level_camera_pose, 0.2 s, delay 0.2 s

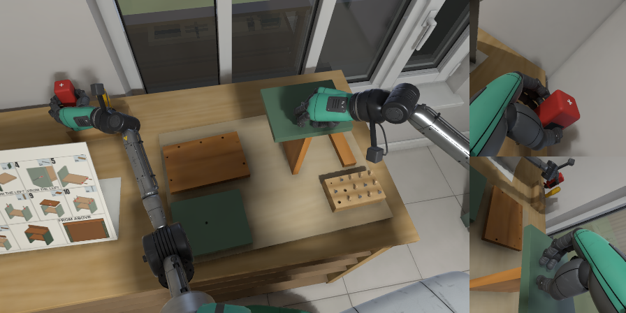R 187 631 461, -10 92 37, -97 -18 17, 15, tips 15 32 124, 23 62 125, 7 63 125, -9 40 66, -21 39 59. L -457 692 591, -48 24 85, 87 -1 49, 43, tips 15 -18 125, 21 -75 126, 4 -76 125, -12 -78 122, -27 -76 109. Base. Camera 880, 1 87 50, 100 -1 0
R547658365490592537403482517015t500500500i500500500m500500500r500500500l500500500 L386673398452524585587499549043t500500500i500500500m500500500r500500500l500500500 B500500500

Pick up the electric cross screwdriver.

R547659366490592537403482517018t502497501l499500499 L386673398452524585587499549026t501490498i499505499m500503499l500506500
